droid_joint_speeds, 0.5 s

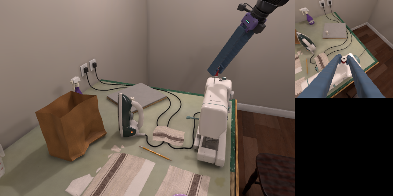R joints 68 15 97 21 44 -43, 414 -684 364, 39 -30 -87, -61 -79 0, 25. Torso joints 62. Camera 398 376 748, 30 -82 -48, -94 -34 -1

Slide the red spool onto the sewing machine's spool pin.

[0.00, 0.01, 0.04, 0.02, -0.05, -0.03, 0.91, 0.000]
